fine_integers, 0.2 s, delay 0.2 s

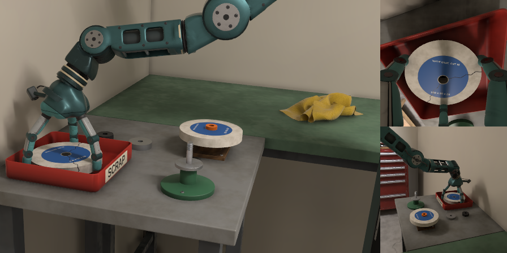R 641 42 31, 0 0 -100, -83 -55 0, 143, tips 0 -81 152, 68 39 152, -68 39 153. Base. Camera 365 1029 434, 2 -95 -31, -100 -4 6
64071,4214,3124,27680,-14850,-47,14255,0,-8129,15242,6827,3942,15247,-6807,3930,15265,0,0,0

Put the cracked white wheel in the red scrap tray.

64072,4115,2018,27699,-14866,6,14469,0,-8229,15242,6988,3977,15241,-6965,4014,15260,9,0,0
